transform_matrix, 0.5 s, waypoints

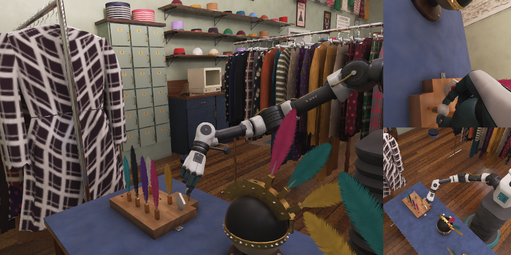R 482 -578 79, 29 -30 -91, 71 71 0, 7, tips 15 31 124, 15 62 126, 6 44 70, -10 40 61, -21 39 56. Base. Camera 1070 105 506, -65 -73 -21, -74 68 -5
matrix: -0.644 0.707 0.293 0.482 0.641 0.708 -0.297 -0.578 -0.418 -0.003 -0.909 0.079; gripper: 0.007; thumb: 0.015 0.031 0.124; index: 0.015 0.062 0.126; middle: 0.006 0.044 0.070; ring: -0.010 0.040 0.061; little: -0.021 0.039 0.056
base: 0.000 0.000 0.000

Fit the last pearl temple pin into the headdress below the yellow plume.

matrix: -0.644 0.706 0.293 0.482 0.641 0.708 -0.297 -0.528 -0.417 -0.004 -0.909 0.118; gripper: 0.000; thumb: 0.015 0.039 0.122; index: 0.016 0.053 0.124; middle: 0.006 0.044 0.066; ring: -0.010 0.040 0.058; little: -0.021 0.040 0.053
